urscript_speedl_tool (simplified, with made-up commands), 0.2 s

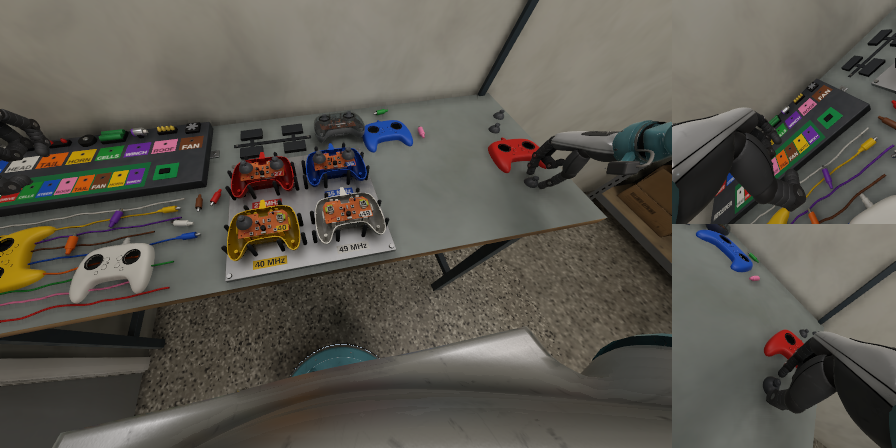R 452 377 344, 0 100 0, -19 0 98, 13, tips 15 27 125, 15 67 126, 7 43 74. L -458 258 247, 0 100 0, 19 0 -98, 28, tips 16 -17 107, 16 -77 108, 6 -43 74. Base. Camera 400, 0 86 51, 100 0 0

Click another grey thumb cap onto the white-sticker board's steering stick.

right: speedl(in_tool([0.000, 0.000, 0.000, 0.00, 0.00, 0.00]), a=5)
right: rq_move(244)
right: set_thumb([-0.001, 0.030, 0.000])
right: set_index([-0.002, -0.037, 0.000])
right: set_middle([0.000, 0.000, 0.000])
left: speedl(in_tool([0.000, 0.000, 0.000, 0.00, 0.00, 0.00]), a=5)
left: rq_move(180)
left: set_thumb([0.000, 0.000, 0.000])
left: set_index([0.000, 0.000, 0.000])
left: set_middle([0.000, 0.000, 0.000])
set_base([0.000, 0.000, 0.00])
